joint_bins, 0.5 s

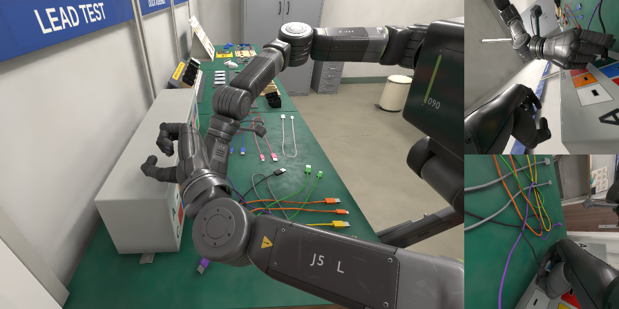R joints 98 14 -107 69 95 -36 -55, 640 17 28, 56 -12 -82, -10 97 -21, 0, tips 18 41 108, 19 53 109, 6 46 61, -10 44 55, -23 42 50. L joints 87 40 -93 71 28 34 -16, 701 103 202, 90 -42 -6, 39 87 -32, 9, tips 18 -30 107, 18 -64 108, 6 -44 74, -10 -41 66, -21 -39 59. Torso joints 221. Base. Camera 569 463 431, -2 -83 -56, -100 4 -2

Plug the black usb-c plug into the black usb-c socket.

132 119 123 120 135 116 112 2 128 128 128 128 128 128 128 128 128 128 128 128 129 128 129 127 128 128 127 128 128 128 25 128 128 128 128 128 128 128 128 128 128 128 128 128 128 128 129 128 128 128
